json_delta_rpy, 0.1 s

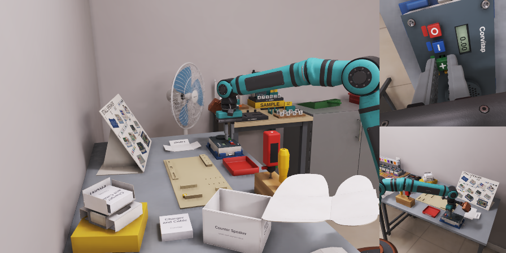R 465 -624 78, 0 0 -100, 100 -7 0, 13. Camera 998 720 515, -24 -94 -26, -96 26 -4

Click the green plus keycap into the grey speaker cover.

{"arm": {"position": {"x": -0.1, "y": 0.4, "z": -0.5}, "grip": 0.00}}
